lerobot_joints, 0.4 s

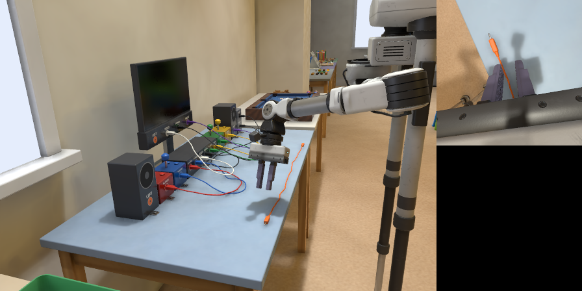R joints -105 101 99 136 -67 -86 -113, 519 299 86, 8 42 -90, 98 -19 0, 20. Torso joints 593. Base. Camera 308 1210 500, 34 -89 -29, -94 -34 -6
{"j1.pos": -105.0, "j2.pos": 100.5, "j3.pos": 99.2, "j4.pos": 136.4, "j5.pos": -67.0, "j6.pos": -85.6, "j7.pos": -113.4, "grip.pos": 18, "t1.pos": 593.4, "forward.pos": 0.0, "left.pos": 0.0, "turn_left.pos": 0.0}

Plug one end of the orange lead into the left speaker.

{"j1.pos": -107.6, "j2.pos": 98.5, "j3.pos": 103.0, "j4.pos": 132.4, "j5.pos": -64.4, "j6.pos": -85.4, "j7.pos": -117.0, "grip.pos": 18, "t1.pos": 593.3, "forward.pos": 0.0, "left.pos": 0.0, "turn_left.pos": 0.0}
